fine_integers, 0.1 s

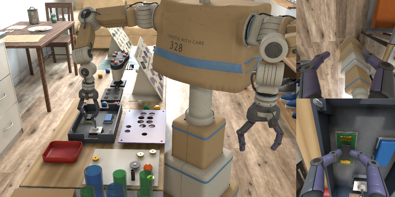R 252 -468 33, 6 -3 -100, -61 79 -7, 15, tips 0 -16 146, 0 16 145. L 262 362 213, 0 0 -100, 67 -75 0, 78, tips 0 48 146, 0 -47 147. Base. Camera 1067 629 749, -68 -60 -43, -65 76 -2
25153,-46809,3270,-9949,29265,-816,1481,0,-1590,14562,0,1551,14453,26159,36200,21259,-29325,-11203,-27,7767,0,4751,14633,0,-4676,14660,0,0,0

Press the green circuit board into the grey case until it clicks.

25161,-46785,3078,-9948,29256,-815,26,0,1508,12808,0,-2480,11916,26160,36174,21269,-29335,-11209,-20,7807,0,4765,14596,0,-4764,14656,-1,4,4
